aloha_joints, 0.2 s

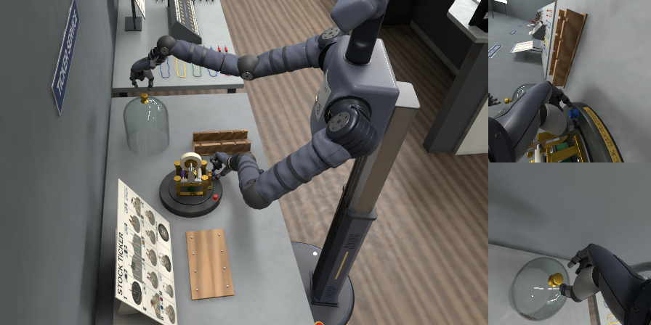R joints 57 12 -10 46 10 -65 9, 766 -311 295, 1 -1 -100, 99 -17 1, 23, tips 14 20 124, 15 73 126, 7 44 74, -10 40 66, -21 39 60. L joints 42 6 -103 74 -13 -39 30, 449 -116 44, 59 10 -80, -18 98 -1, 16, tips 15 -25 124, 15 -68 125, 7 -43 70, -10 -41 63, -22 -39 57. Torso joints 920. Base. Camera 346 1100 1311, -1 -72 -70, -99 -7 8
[0.727, 0.111, -1.791, 1.299, -0.230, -0.679, 0.522, 0.16, 0.015, -0.025, 0.124, 0.015, -0.068, 0.125, 0.007, -0.043, 0.070, -0.010, -0.041, 0.063, -0.022, -0.039, 0.057, 1.000, 0.216, -0.172, 0.799, 0.170, -1.137, 0.150, 0.24, 0.014, 0.020, 0.124, 0.015, 0.073, 0.126, 0.007, 0.044, 0.074, -0.010, 0.040, 0.066, -0.021, 0.039, 0.060, 0.920, 0.000, 0.000, 0.000]

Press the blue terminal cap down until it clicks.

[0.742, 0.123, -1.790, 1.339, -0.206, -0.701, 0.505, 0.16, 0.015, -0.025, 0.124, 0.015, -0.068, 0.125, 0.006, -0.044, 0.074, -0.010, -0.040, 0.066, -0.021, -0.039, 0.059, 1.000, 0.216, -0.172, 0.798, 0.170, -1.137, 0.150, 0.24, 0.015, 0.020, 0.124, 0.015, 0.073, 0.126, 0.006, 0.044, 0.074, -0.010, 0.040, 0.065, -0.021, 0.039, 0.060, 0.920, 0.000, 0.000, 0.000]
